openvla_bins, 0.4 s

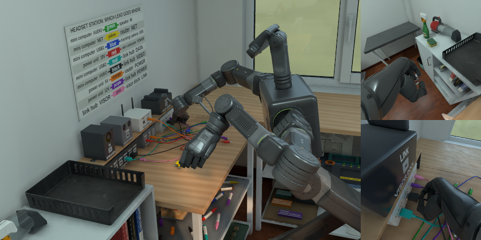R -36 21 2276, -37 74 56, 48 -36 80, 0, tips 16 40 105, 19 53 107, 6 45 63, -10 43 56, -22 42 51. L 23 141 1334, -29 77 57, 56 -34 75, 7, tips 17 -31 107, 18 -62 108, 6 -43 74, -10 -40 66, -22 -39 60. Base. Camera 907, -6 -92 -38

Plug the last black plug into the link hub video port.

122 127 130 128 128 128 0 128 128 128 128 128 128 128 128 128 128 128 128 128 128 128 129 128 128 128 128 128 17 128 128 128 128 128 128 128 128 128 128 128 128 128 128 128 128 128 128
